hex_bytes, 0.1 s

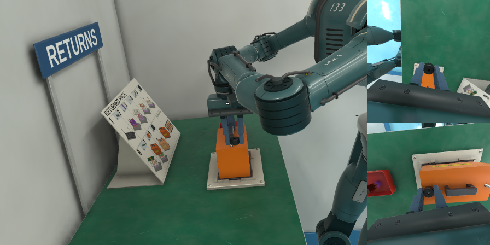R 87 466 1212, 0 100 0, 3 0 -100, 25. L 72 397 932, 0 100 1, -98 0 19, 25. Base. Camera 593, -5 34 94, 99 15 0

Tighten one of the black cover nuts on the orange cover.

8008008007FE7FDAC4D95800800800800800800DD9800800800
